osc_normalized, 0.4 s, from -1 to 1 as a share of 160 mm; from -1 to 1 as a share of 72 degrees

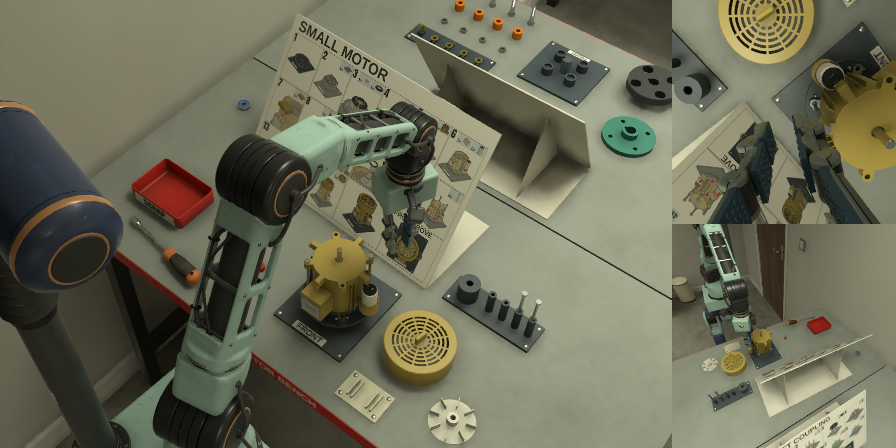R 530 62 227, 1 -1 -100, -93 37 -1, 20. Base. Camera -240 -492 1458, 46 42 -78, 69 -73 1

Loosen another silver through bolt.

[-0.140, 0.219, -0.242, 0.002, -0.002, -0.059, 0.71, 0.000, 0.000, 0.000]
